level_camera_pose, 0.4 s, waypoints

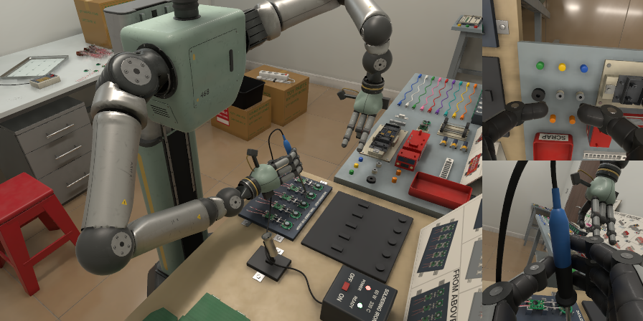R 123 588 841, 75 -11 65, 55 -42 -72, 11, tips 0 -14 144, 23 14 147, 0 14 147, -23 14 147. L 357 575 942, 0 100 -1, 58 0 81, 27, tips 0 23 129, 23 -101 131, 0 -22 131, -23 -101 131. Base. Camera 711, -2 57 82, 100 4 0
R531647460575489565555458428011t500500500i500500500m500500500r500500500 L589644486500600499558500581027t500500500i500500500m500500500r500500500 B500500500

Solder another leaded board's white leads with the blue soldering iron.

R531646461576489565555458428000t500526485i500483492m500483492r500482492 L589644485i500498498m500499500r500497497
